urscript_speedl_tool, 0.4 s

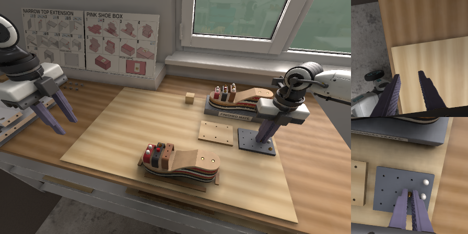R 323 446 338, 0 100 0, 97 0 -24, 10. L -333 330 304, 0 100 0, 24 0 97, 40. Base. Camera 481, 0 70 71, 100 0 0

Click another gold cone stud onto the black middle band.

speedl(in_tool([-0.007, -0.015, -0.049, 0.00, 0.00, 0.00]), a=5) # right
rq_move(255) # right
speedl(in_tool([0.000, 0.000, 0.000, 0.00, 0.00, 0.00]), a=5) # left
rq_move(176) # left
set_base([0.000, 0.000, 0.000])
